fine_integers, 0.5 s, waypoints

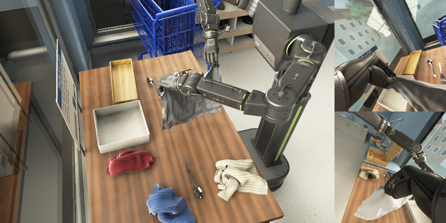R 350 -11 1115, -10 35 -93, 44 85 27, 0, tips 13 34 104, 18 45 105, 3 45 105, -10 40 103, -23 42 92. L 607 72 1116, 13 -40 -91, -62 68 -39, 0, tips 13 -32 104, 18 -43 106, 4 -48 105, -10 -40 102, -24 -41 92. Base. Camera 789 919 1906, -14 -66 -74, -97 24 -3
34973,-1126,111537,-6453,-28570,-4839,0,1253,3417,10382,1796,4548,10527,302,4467,10513,-1030,4030,10253,-2319,4162,9199,60721,7176,111614,10548,-28650,6747,49,1290,-3214,10407,1776,-4294,10561,386,-4752,10490,-1022,-3962,10207,-2369,-4136,9192,0,0,0

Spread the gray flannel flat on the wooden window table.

32941,-4441,111757,-5776,-28502,-4480,0,1308,3515,10394,1767,4425,10441,302,4455,10510,-1030,4025,10253,-2312,4159,9199,61833,-484,111870,9942,-28802,7196,0,1338,-3287,10389,1750,-4137,10471,388,-4749,10488,-1022,-3956,10207,-2360,-4133,9193,-3,-10,-2
